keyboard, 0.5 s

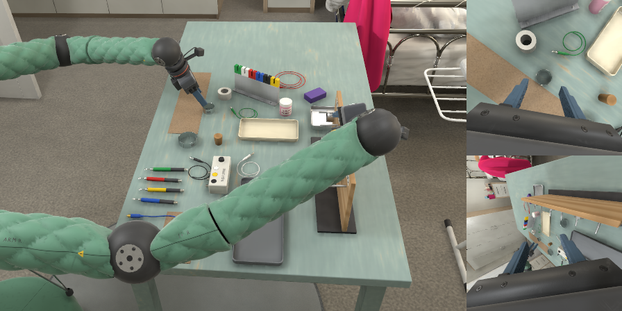R 222 693 845, -11 61 79, 15 79 -59, 62. L -143 909 1307, 41 90 14, 33 0 -95, 62. Base. Camera 978, -2 67 74, 100 4 0

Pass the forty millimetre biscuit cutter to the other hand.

L> d19 f39 w7
